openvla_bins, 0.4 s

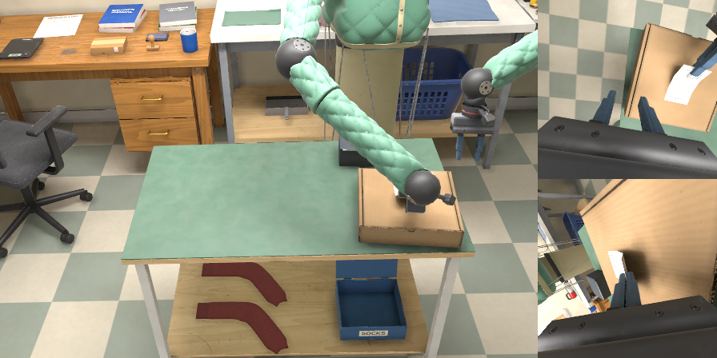R 405 47 1617, 11 11 99, -5 99 -11, 0. L 571 -67 1623, 1 92 39, -99 -4 11, 40. Base. Camera 1165, -4 -78 -62

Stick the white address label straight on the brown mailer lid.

128 136 132 128 128 128 2 128 128 128 128 128 128 92 128 128 128
